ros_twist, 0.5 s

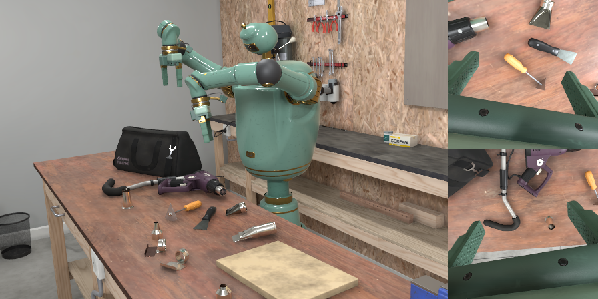R 403 -173 450, 0 0 -100, 0 100 0, 110. L 437 132 262, -4 20 -98, 62 77 13, 110. Base. Camera 1421 1696 613, -55 -81 -21, -82 57 -5

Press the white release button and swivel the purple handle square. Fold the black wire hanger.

right_twist: {linear: {x: 0.000, y: 0.000, z: 0.000}, angular: {x: 0.00, y: 0.00, z: 0.00}}
right_gripper: {position: 0.110}
left_twist: {linear: {x: -0.206, y: -0.240, z: -0.223}, angular: {x: -0.23, y: 0.25, z: -1.52}}
left_gripper: {position: 0.110}
cmd_vel: {linear: {x: 0.000, y: 0.000}, angular: {z: 0.000}}
